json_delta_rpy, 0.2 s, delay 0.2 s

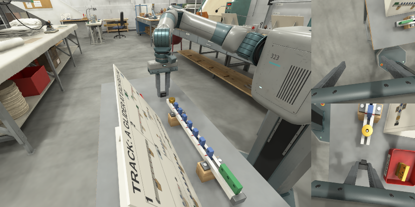R 514 -239 51, 0 -1 -100, 100 5 0, 31. L 348 492 239, 0 0 -100, 0 -100 0, 128. Base. Camera 686 381 416, -18 -82 -55, -97 23 -3

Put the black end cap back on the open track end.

{"right": {"position": {"x": -1.6, "y": 9.5, "z": 0.8}, "grip": 0.16}}
